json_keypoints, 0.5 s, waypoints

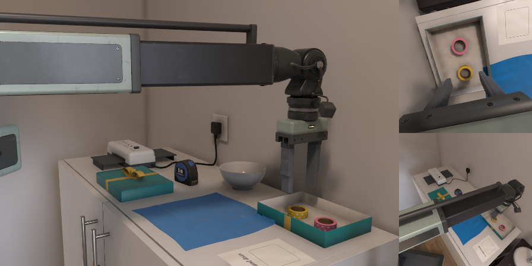R 670 439 78, 0 0 -100, -70 -72 0, 64. Camera 638 -398 330, -22 96 -17, 97 23 0
{"arm": {"points": [669.5, 439.5, 198.0, 698.9, 469.2, 77.9, 640.1, 409.0, 78.1]}}

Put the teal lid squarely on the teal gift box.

{"arm": {"points": [669.3, 439.5, 206.1, 698.7, 469.2, 86.1, 640.0, 409.0, 86.2]}}
